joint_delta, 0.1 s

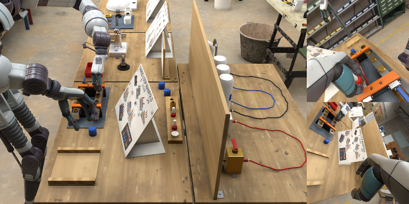R joints 65 110 -64 119 110 -33 -63, 488 -589 335, 37 -30 -88, 58 82 -3, 52, tips 21 22 153, 30 94 155, 6 94 155. L joints 78 52 -92 121 81 -46 -26, 461 50 105, 0 1 -100, 2 100 1, 36, tips 22 -29 153, 30 -87 154, 6 -86 155. Torso joints 544. Base. Camera 732 -1712 1185, 2 83 -56, 100 -2 1

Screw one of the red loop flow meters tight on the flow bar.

R499500501500498499502500i500500499m500500500 L448523534550305513769500t500500500i500499500m500500500 B500500500
